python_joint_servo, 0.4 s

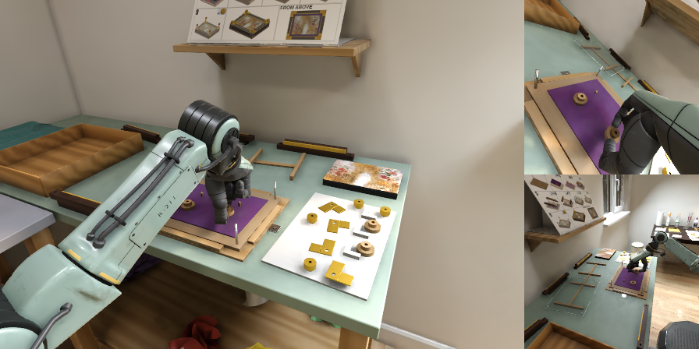R joints 8 0 117 19 -85 -28, 543 18 29, 0 0 -100, 91 40 0, 14, tips 23 33 128, 23 78 130, 8 54 75, -13 51 67. Torso joints 628. Base. Camera 104 -343 411, 76 47 -46, 51 -86 -3
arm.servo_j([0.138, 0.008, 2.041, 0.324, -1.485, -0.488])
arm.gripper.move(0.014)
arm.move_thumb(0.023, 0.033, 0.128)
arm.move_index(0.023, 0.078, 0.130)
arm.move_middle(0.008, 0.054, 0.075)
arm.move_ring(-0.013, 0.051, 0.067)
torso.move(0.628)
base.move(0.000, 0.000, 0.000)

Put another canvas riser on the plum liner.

arm.servo_j([0.136, -0.002, 2.023, 0.324, -1.458, -0.496])
arm.gripper.move(0.000)
arm.move_thumb(0.022, 0.039, 0.126)
arm.move_index(0.024, 0.071, 0.127)
arm.move_middle(0.008, 0.053, 0.076)
arm.move_ring(-0.013, 0.050, 0.068)
